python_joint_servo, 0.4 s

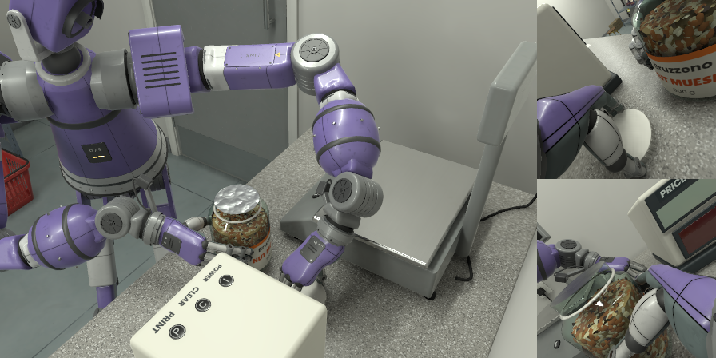R joints 63 7 -74 110 -164 39 -77, 344 282 78, -29 89 -35, 95 31 0, 96, tips 15 -17 121, 22 102 124, 4 102 125, -12 99 122. L joints -34 106 34 86 142 -52 -82, 457 391 16, 0 1 -100, -42 91 1, 83, tips 16 -2 125, 21 -101 126, 4 -100 125, -12 -96 122. Torso joints 441. Camera 1013 260 735, -78 11 -62, 17 98 -4
right.servo_j([1.104, 0.130, -1.289, 1.916, -2.868, 0.680, -1.348])
right.gripper.move(0.096)
right.move_thumb(0.015, -0.017, 0.121)
right.move_index(0.022, 0.102, 0.124)
right.move_middle(0.004, 0.102, 0.125)
right.move_ring(-0.012, 0.099, 0.122)
left.servo_j([-0.594, 1.851, 0.592, 1.502, 2.471, -0.907, -1.425])
left.gripper.move(0.083)
left.move_thumb(0.016, -0.002, 0.125)
left.move_index(0.021, -0.101, 0.126)
left.move_middle(0.004, -0.100, 0.125)
left.move_ring(-0.012, -0.096, 0.122)
torso.move(0.441)

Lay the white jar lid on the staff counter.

right.servo_j([1.104, 0.131, -1.288, 1.917, -2.867, 0.680, -1.347])
right.gripper.move(0.090)
right.move_thumb(0.014, 0.013, 0.125)
right.move_index(0.021, 0.068, 0.125)
right.move_middle(0.004, 0.081, 0.125)
right.move_ring(-0.012, 0.093, 0.123)
left.servo_j([-0.589, 1.840, 0.586, 1.512, 2.466, -0.892, -1.404])
left.gripper.move(0.086)
left.move_thumb(0.016, -0.001, 0.125)
left.move_index(0.021, -0.102, 0.126)
left.move_middle(0.004, -0.101, 0.125)
left.move_ring(-0.012, -0.098, 0.122)
